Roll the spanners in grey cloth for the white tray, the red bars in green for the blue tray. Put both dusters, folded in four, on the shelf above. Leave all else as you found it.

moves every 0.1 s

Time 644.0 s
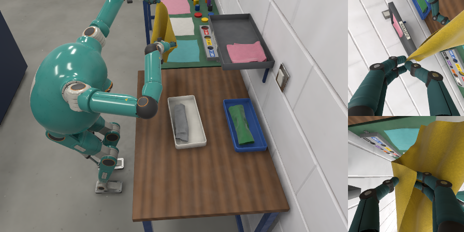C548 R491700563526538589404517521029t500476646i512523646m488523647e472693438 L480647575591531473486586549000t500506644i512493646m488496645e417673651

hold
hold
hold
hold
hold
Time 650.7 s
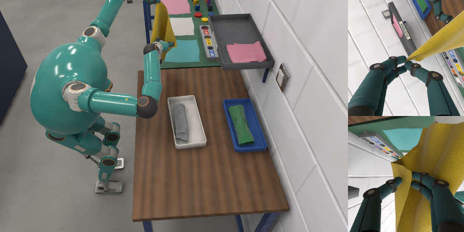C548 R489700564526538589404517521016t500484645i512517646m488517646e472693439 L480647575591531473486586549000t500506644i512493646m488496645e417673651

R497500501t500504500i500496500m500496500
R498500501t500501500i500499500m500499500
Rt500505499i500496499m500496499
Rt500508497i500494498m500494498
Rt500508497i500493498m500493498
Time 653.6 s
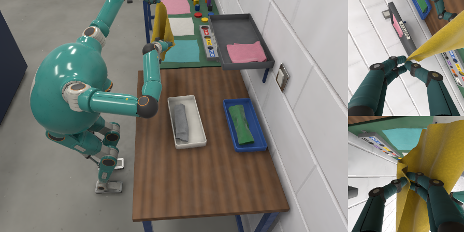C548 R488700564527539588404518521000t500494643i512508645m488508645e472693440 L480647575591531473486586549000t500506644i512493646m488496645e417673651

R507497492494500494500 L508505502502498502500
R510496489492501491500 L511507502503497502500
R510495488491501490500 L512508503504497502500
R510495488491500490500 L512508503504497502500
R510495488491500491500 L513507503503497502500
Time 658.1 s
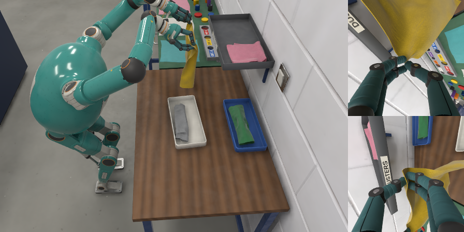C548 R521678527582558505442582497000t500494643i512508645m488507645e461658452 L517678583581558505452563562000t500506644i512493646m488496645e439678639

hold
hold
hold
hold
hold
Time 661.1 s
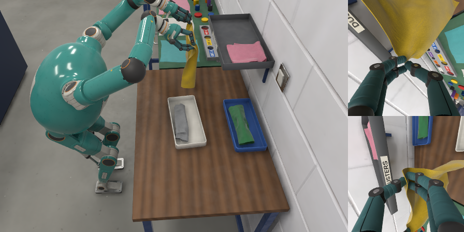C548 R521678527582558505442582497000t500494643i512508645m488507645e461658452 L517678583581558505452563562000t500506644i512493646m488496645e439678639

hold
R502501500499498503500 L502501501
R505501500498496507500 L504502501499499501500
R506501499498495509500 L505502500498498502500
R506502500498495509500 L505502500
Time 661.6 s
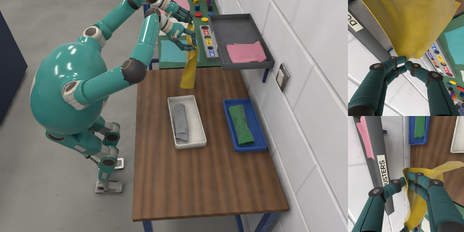C548 R522679527576564508436576492000t500494643i512508645m488507645e462659452 L519679583581559505450563560000t500506644i512493646m488496645e440678639

R506502500499495509500 L505502500499499501500
R505501500499495509500 L505503501499499502500
R506501500498495508500 L505503501498499502500
R506502500498495508500 L505502500
R506502500498495509500 L505502500499499501500
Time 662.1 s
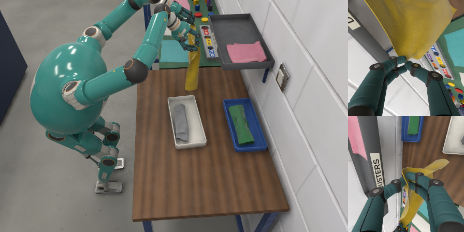C548 R525680527563576512425565484000t500494643i512508645m488507645e463660454 L521680583579561505448563558000t500506644i512493646m488496645e442679638

R506501500498495509500 L505503501499499502500
R506502500498496508500 L505503501498499502500
R505502500498496508500 L505502500498499502500
R505501500499495509500 L505502500
R506501500499495508500 L505502500499499501500
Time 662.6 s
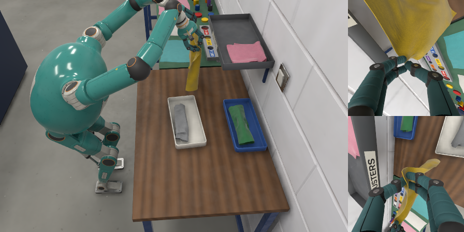C548 R527682527548586515417551475000t500495643i512508645m488507645e465662460 L524681583577564505445563555000t500506644i512493646m488496645e443679636

hold
R501501500499499501500
hold
hold
hold
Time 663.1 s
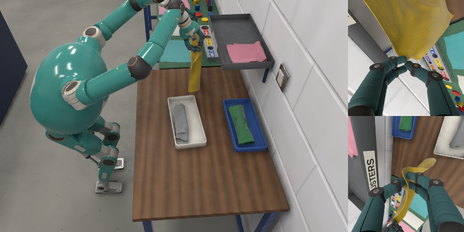C548 R528682527544588515416547472000t500495643i512508645m488507645e466662462 L525682583576564505444563554000t500506644i512493646m488496645e444679636

hold
hold
hold
hold
hold
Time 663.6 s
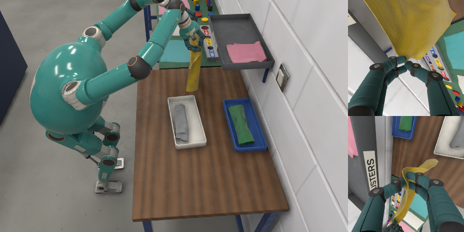C548 R528682527545588515416547472000t500495643i512508645m488507645e466662462 L525682583576564505444563554000t500506644i512493646m488496645e444679636

hold
hold
hold
hold
hold
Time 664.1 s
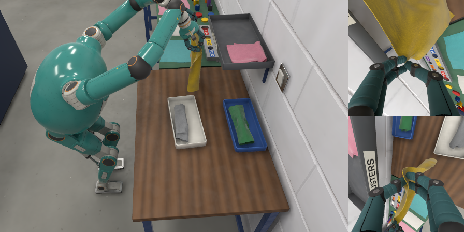C548 R528682527545588515416547472000t500495643i512508645m488507645e466662462 L525682583576564505444563554000t500506644i512493646m488496645e444679636

hold
hold
hold
hold
hold
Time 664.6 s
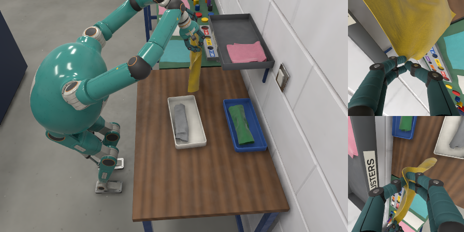C548 R528682527545588515416547472000t500495643i512508645m488507645e466662462 L525682583576564505444563554000t500506644i512493646m488496645e444679636

hold
hold
hold
hold
hold
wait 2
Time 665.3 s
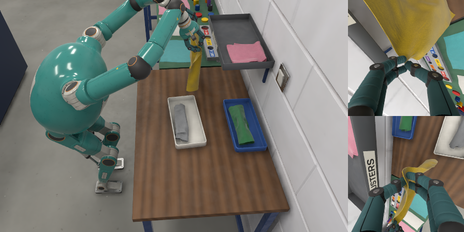C548 R528682527545588515416547472000t500495643i512508645m488507645e466662462 L525682583576564505444563554000t500506644i512493646m488496645e444679636

R494499499500501500500 L494500500
R487499499501502499500 L487500500
R483499498501502498500e496495487 L483499500
R482500498500502498500e495494488 L482499499
R482500498500502499500 L483499499500500499500
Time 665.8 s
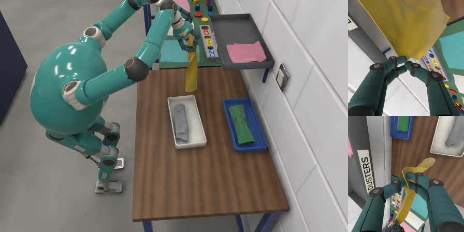C548 R521682527548587514417550475000t500495643i512508645m488507645e464660457 L517682583577564505444563554000t500506644i512493646m488496645e441679638

R482500499500502499500 L483500499
R483500499501502499500 L483500499
R482500499501501499500 L482499500e491496506
R482499498500501498500 L482499500e490495506
R482499498500502498500 L482499499
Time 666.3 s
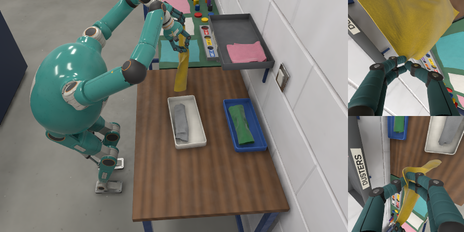C548 R511681526551585513418553478000t500495643i512508645m488507645e462659452 L508681583577563505445563554000t500506644i512493646m488496645e436677642

R482499499501502499500 L482500499500500500500
R482499499501502499500 L483500499
R482500498500502499500 L483499500500500499500
R482500498500502498500e494493494 L482499499
R483500499 L482499499
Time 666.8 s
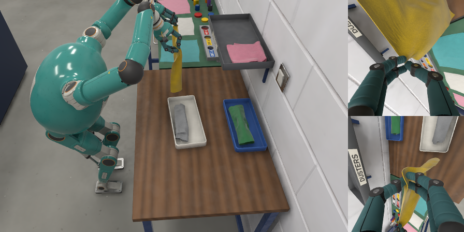C548 R502681525554583512419556482000t500495643i512508645m488507645e460657448 L498681582578562505446564554000t500506644i512493646m488496645e432676644

R483500499500502499500 L482500499
R484502499500502499500 L484502500
R486504499501501498500t500503499 L487504500
R491507499501501499500 L492507500500500500500
R497510499 L497510500
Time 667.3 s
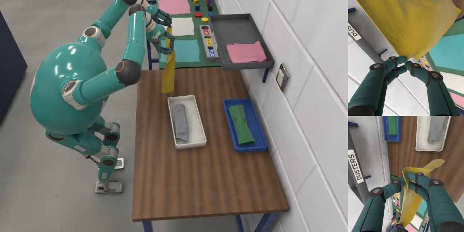C548 R495683525556582512420558485000t500495643i512508645m488508645e458656446 L491683582578562505446564554000t500506644i512493646m488496645e429676646

R500511500 L500511500
R501512500 L501512500
R502511500i500496499 L501511500
R502511500 L502511500
R503511500 L504510500
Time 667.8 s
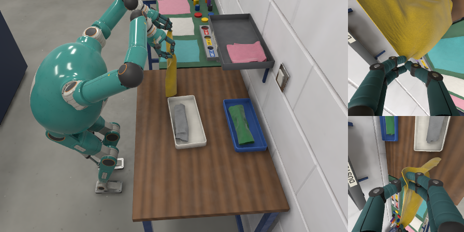C548 R495689525556582512420557484000t500495643i512507645m488508645e460658446 L492689582578562505446564554000t500506644i512493646m488496645e429678647

R506510500t500504499m500496499 L506510501
R510510501 L510511501
R513511501500500499500 L514511501
R516511501500500498500i500495498e503505499 L516510501500500501500
R517509501e502504500 L517509501
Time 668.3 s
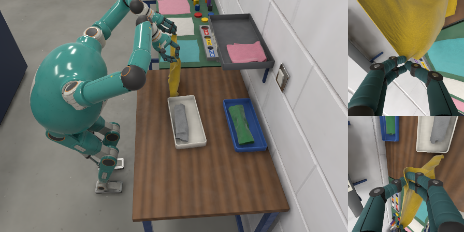C548 R502695525558581511420559484000t500495644i512508646m488508645e462661445 L499695583578563505445564554000t500506644i512493646m488496645e430681647

R518508501500500498500m500495498 L518509501500500501500
R518509501t500505498 L518508501
R518509501501499498500 L518508501
R517509501 L518509501500500501500
R517509501501500498500 L517510501e505502497
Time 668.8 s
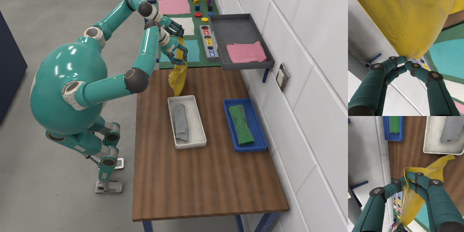C548 R512700526559579512422561484000t500495644i512508646m488507645e464665446 L508700583576564505444563554000t500506644i512493646m488496645e434684646

R517511502 L517511501
R517512502500501498500 L518511501500500501500
R518513501500502498500 L518512501
R518513501501502498500 L518513501
R517513502501502498500 L517513501500500500500
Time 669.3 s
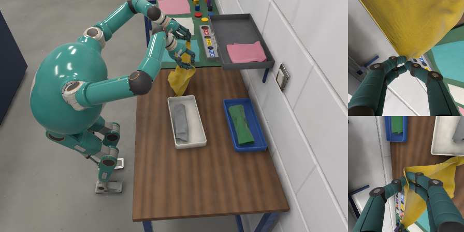C548 R522706526562577511424563487000t500495644i512508646m488507645e467669448 L518706584576565505443562554000t500506644i512493646m488496645e438687644

R517513501 L517514501500500501500
R517514501500501498500 L517514501
R517514501500502498500 L518514501499500501500
R517514502500502498500e503504506 L518513501
R517513502501502498500e503505505 L517513501
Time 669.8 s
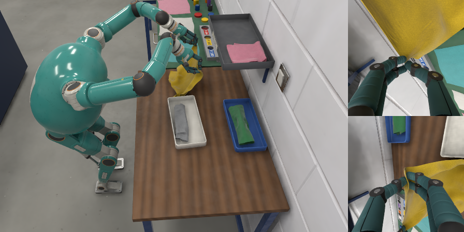C548 R531714527565575509425566489000t500495644i512508646m488507645e470674450 L528714585574567505442561554000t500506644i512493646m488496645e442691642

R516513501501502498500 L516514501500500501500
R515513501 L515513501
R514512501500501498500 L514511501500500501500
R513512501500501498500 L513511501
R513512501500502499500 L513511501500500501500
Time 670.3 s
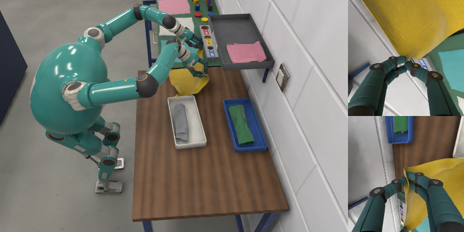C548 R539721527567573507427568492000t500495644i512508646m488507645e472678453 L535720585573568505441560554000t500506644i512493646m488496645e445695639

R513511501500502499500 L513512501
R513511501 L513512501500500501500
R512512501500501499500 L513512501500500501500
R513512501501502498500 L513511500
R513512501501502498500 L513511500500500501500
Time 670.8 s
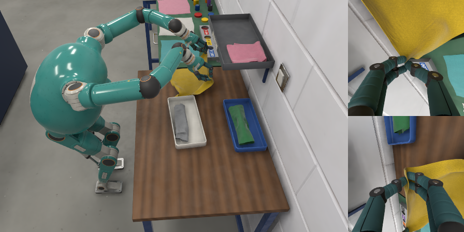C548 R546727528569572506428569495000t500495644i512508646m488507645e474683457 L543727585572569505440559554000t500506644i512493646m488496645e449698636

R513512501 L513511501
R512510501500501499500 L512511501500500501500
R510509501500501499500 L510510501500500501500
R506506501500501499500 L506506500
hold
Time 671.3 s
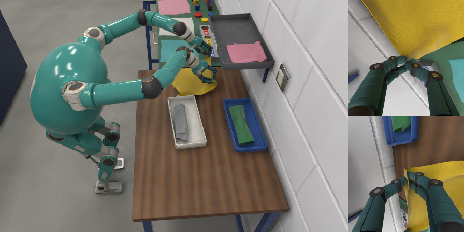C548 R551732528570571504429570496000t500495644i512508646m488507645e475686460 L548732586571571505439558554000t500506644i512493646m488496645e452700633

hold
hold
hold
R503500503 L504500503
R506500506 L507501506
R508501508 L508501507
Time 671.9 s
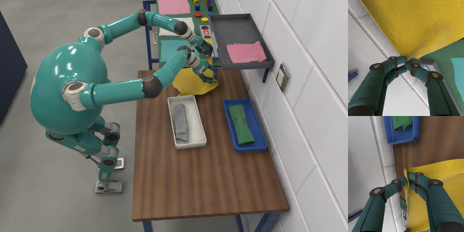C548 R553732530570571504429570496000t500495644i512508646m488507645e475687461 L549732587571571505439558554000t500506644i512493646m488496645e452700633

R509502507 L508501507
R509501507 L508501506
R508501507 L509502507
R509501507 L509502506
R509502506 L509502506
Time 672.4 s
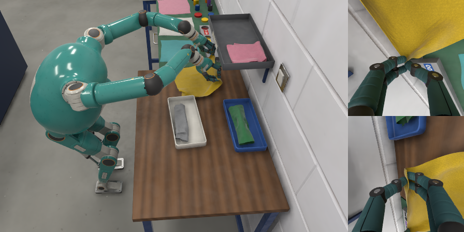C548 R558733533570571504429570496000t500495644i512508646m488507645e476689468 L554733591571571504439558554000t500506644i512493646m488496645e453701632

R509503505 L510503505
R510504503 L510503504
R510504503 L510504502
R509503503 L509503502
L505502501
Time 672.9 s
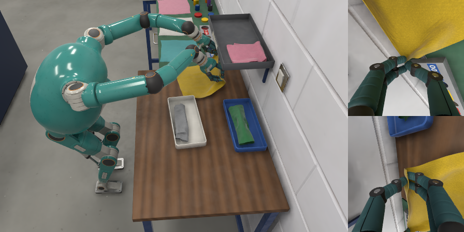C548 R563735535570571504429570496000t500495644i512508646m488507645e476691473 L559734593571571505439558554000t500506644i512493646m488496645e455702629

R502501500
hold
R500500500
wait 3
R500499500
hold
hold
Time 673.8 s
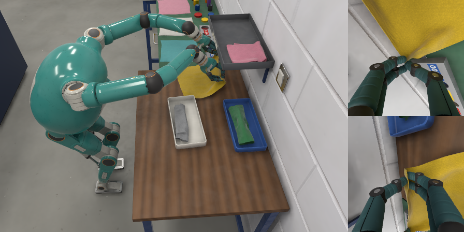C548 R563734535570571504429570496000t500495644i512508646m488507645e476691474 L559735593571571505439558554000t500506644i512493646m488496645e455702629

hold
R498499499 L495498498
R496497497 L490496496
R494495495 L486494494499499500500
R493495494e499491490 L485494494
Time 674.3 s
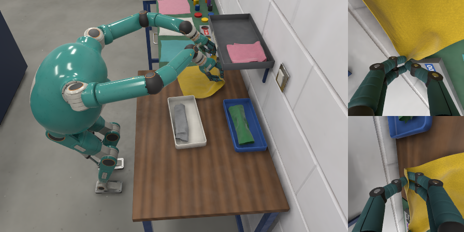C548 R561733534570571504429570496000t500495644i512508646m488507645e476690471 L555733591571571505438558553000t500506644i512493646m488496645e453701631

R494496494 L485494493
R494496495 L485495494499499499500
R493497495 L484496493
R493496495 L484496493
R492497494 L484496494500499500500
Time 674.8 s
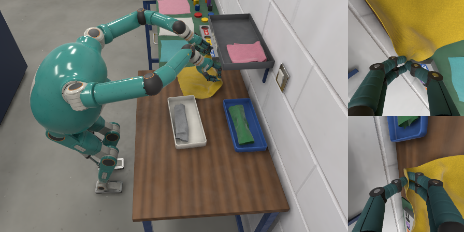C548 R557731531570571504429571496000t500495644i512508646m488507645e475687466 L546730587572570505438560551000t500506644i512493646m488496645e450700634

R490497494 L484497494
R487498494499499501500 L484498494500498500500
R485499494498498502500 L484499494500498501500
R484501495 L484500494501498501500
R483501495499499501500 L483502494501497501500
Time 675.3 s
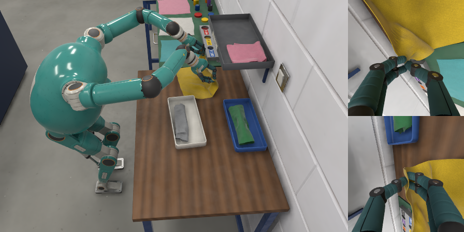C548 R549730528569572505428569493000t500495644i512508646m488507645e475685460 L537729584571570508436559550000t500506644i512493646m488496645e448699636

R483502495498499501500 L484503495501497501500
R484503495498499502500 L484504495501498501500
R485504496498499502500 L485505496500499502500
R487504496499499502500 L486506496500499502500
R488504497499500502500 L487507496
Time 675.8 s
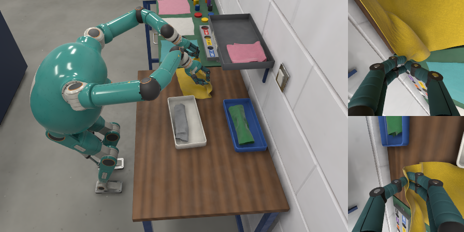C548 R541732526567574504427567490000t500495644i512508646m488507645e474684455 L529732581569572510434557548000t500506644i512493646m488496645e448698637

R488505497498500502500 L487508497500500501500
R489506497498500502500 L488509497
R489506497499500503500 L488509497500500502500
R489507497499500503500 L488509497
R489506497499500502500 L488509497
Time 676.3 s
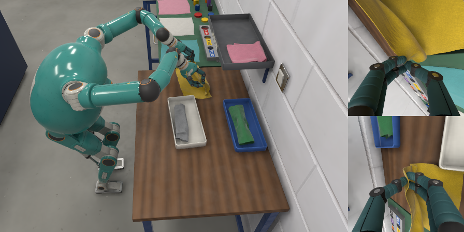C548 R536735524564577502424564489000t500495644i512508646m488507645e473684453 L523736580568573510432556548000t500506644i512493646m488496645e446700639

R489506498498501502500 L488509497500500501500
R489506498498501502500 L488509497499500502500
R489507498499500502500e499497499 L488509497
R490507497499500502500 L489509497500500501500
R491504498 L490507498500500501500
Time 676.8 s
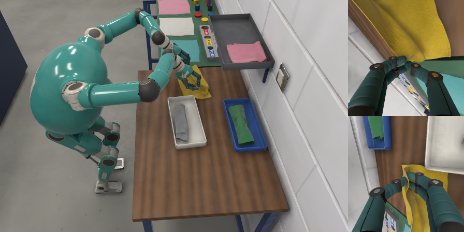C548 R529739523562579500422561487000t500495644i512508646m488507645e473683452 L516742578566574510431555548000t500506644i512493646m488496645e445702640

R492504498499499501500 L491506498500500501500
R493504498499499501500 L491506498500500501500
R493504498 L492507498500500501500
R493504499499500501500 L492507498500500501500
R493505499499499502500 L491507498500500501500
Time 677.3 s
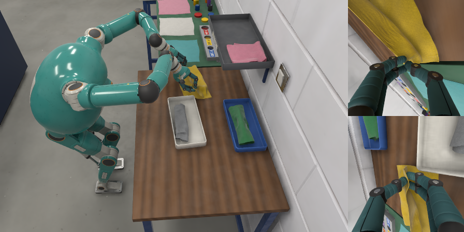C548 R525741522560580499421560486000t500495644i512508646m488507645e473683451 L511745577565575510430554548000t500506644i512493646m488496645e445703640

R493505499 L492506498500500501500
R493504498499500501500 L492506499
R493504498 L491507498500500501500
R493504499499499501500 L491507498
R494505498 L493507498499500501500
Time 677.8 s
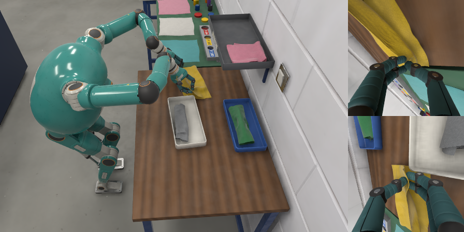C548 R522743522559581498420558484000t500495644i512508646m488507645e473684450 L507748576564576510430553548000t500506644i512493646m488496645e444704641

R495505498 L494508499
R496505499 L496508499
R498504500 L498508499
R499503500
hold
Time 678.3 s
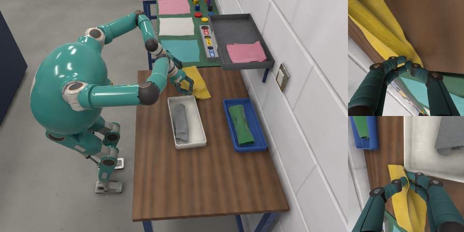C548 R520745521559581498420558484000t500495644i512508646m488507645e473685449 L505752576564577509429553547000t500506644i512493646m488496645e444706641

hold
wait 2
R501499500t500503499i500496499m500496499 L501499500t500497499i500504499m500501500
R502498500t500498500i500500499m500500499 L502499499t500502500i500500499m500497500
R502497501t500492502i500505501m500505501 L502498498t500508501i500494500m500491501
R502498501 L502498498t500507502i500495501m500492502
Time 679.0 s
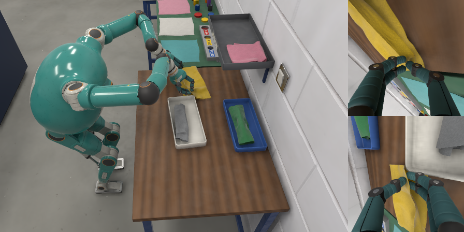C548 R521745521559581499420558484000t500493644i512508645m488508645e473685450 L506752575563577509429553547000t500508644i512492646m488493645e445706641

R502498501t500488501i500510501m500510501 L502498498t500512502i500490501m500489502
R502498500t500495500i500504500m500505500 Lt500506501i500494501m500494501
R501498500t500493500i500506500m500507500 L501498499t500507500i500493500m500493500
Ri500504500 Lt500503500m500496500
Rt500497500 L500499499
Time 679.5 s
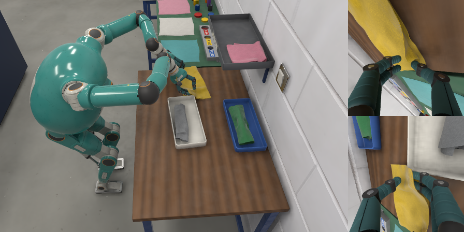C548 R521744521559581499420558484019t500481645i512517646m488518646e473684450 L506751575563577509429553547020t500519646i512482647m488482647e445706640

Li500499500
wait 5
R500501500
hold
hold
hold
hold
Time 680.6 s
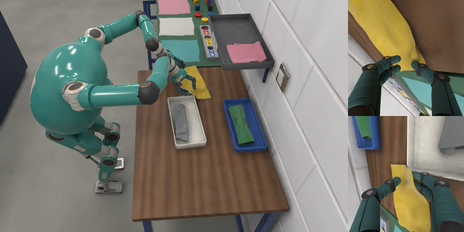C548 R521744521559581499420558484022t500480645i512519646m488519646e473684450 L506751575564577509429553547022t500520646i512481647m488481647e445706640

R495497499t500499500i500501500 L498496500t500501500i500499500m500499500
R490495499t500498500m500501500 L496491500t500502500
R487493499 L494488500
R486493499i500502500m500502500 L494488499t500502500i500498500m500498500
R486494499500501501500m500501500 L495489497500499501500
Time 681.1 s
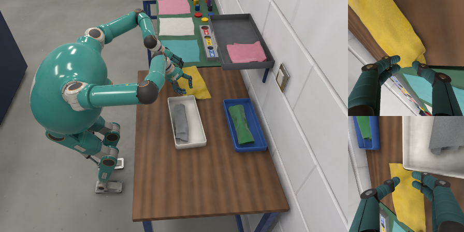C548 R515741521559581499420558484025t500478645i512520647m488521646e472683449 L504745574563577509429553547025t500522646i512480647m488480647e445703640

R486494500501502501500t500499500m500501500 L497490496499497501500
R486495501503506502500 L498492494495492502500
R486496501505510504500m500501500 L499494493492488504500
R485497501506511505500 L500496491491486505500
R485497502507511505500t500499500i500501500 L500496490491485505500t500501500i500499500m500499500e511496487
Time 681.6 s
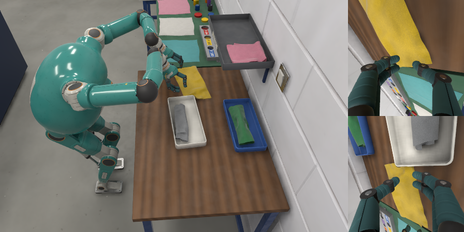C548 R507739522553584497416554500027t500477645i512521647m488522646e472681449 L503742570556582511419552527027t500522646i512479647m488479647e449702636

R485497502507512504500 L500497490491485504500e510498488
R485497502507512504500m500501500 L500497490491485504500
R485497502506511504500 L500498490490485505500
R486497501506511505500t500499500i500501500e499496502 L501496490490485504500t500501500i500499500m500499500
R485496501507511505500e498495500 L501496490491486504500
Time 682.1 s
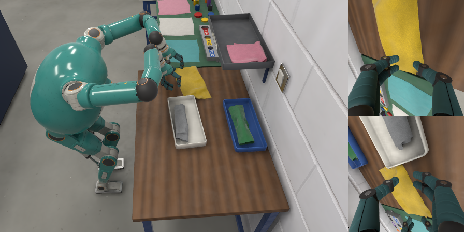C548 R500737522547588497414546522029t500477645i512522647m488522647e472680450 L503741566547587511412548497029t500523646i512478647m488478647e454702630

R485496501507511504500m500501500 L501497490491486505500
R485497501506511504500 L500497490491485505500
R486497502506511504500t500499500i500501500 L500497490491485504500t500501500i500499500m500499500
R486498502506511505500 L500498490491486504500e504496493
R485498502507512505500m500501500 L500498491491486504500e502489495
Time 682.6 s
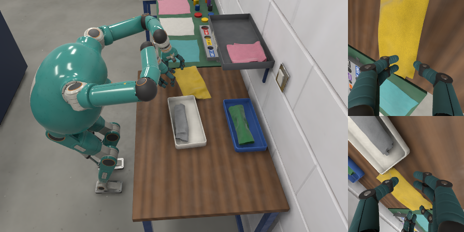C548 R491736524538592500419534548031t500475645i512524647m488523647e471679449 L503739559536593507415536462031t500525646i512476647m488476647e457702625

R485499502507512504500 L500498490491485504500e502493496
R486500502506511504500 L500499490491485505500
R488500503505512505500 L499499488493485505500
R490501503504514505500 L498500486496484505500e507495487
R491502503503515505500 L498500485497483505500e508487482
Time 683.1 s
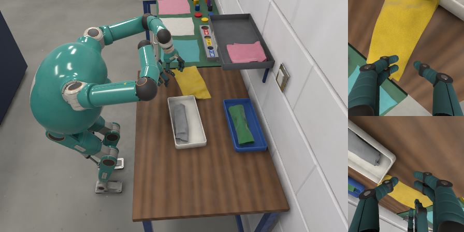C548 R484736525532595501429523567032t500475645i512524647m488524647e471679450 L502739554527596504425523437031t500525646i512476647m488476647e460700619

R491501503503516505500 L498500485498483505500t500501500i500499500m500499500e507491484
R491501503503516505500 L498501485498483505500e507491482
R491503503503515506500 L497503485498483505500e506490483
R491503503503515505500 L497501485498483504500e505493485
R491504503503515505500 L497503485497483505500e506498483
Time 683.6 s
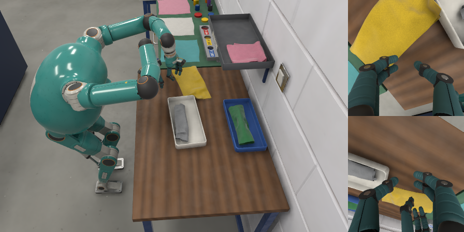C548 R479737527521598499452512587032t500475645i512524647m488524647e472680453 L500740545515599507451514414033t500526646i512475647m488475647e464695610

R491503504503515505500 L497502485497484505500
R491504504503515506500t500499500i500501500 L497502485498484505500e505497483
R491504504503515505500 L497502485498483505500e504497485
R491504503503515505500 L497502485497483505500
R491504503503515505500 L497502485497483505500
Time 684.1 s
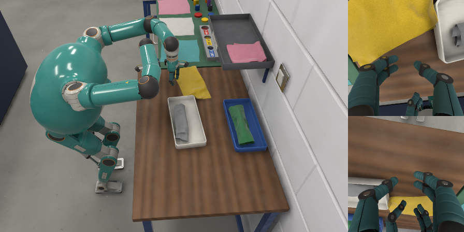C548 R473739529511599500478503597033t500474646i512525647m488524647e473681454 L498741537504600505479506402033t500526646i512475647m488475647e466694602

R491504504503515505500 L497502485498483505500
R491503503502515505500 L497502486498484505500
R493503502502513505500 L498502487498486504500
R495502502502508503500 L499501492498492503500
L499500497499497501500
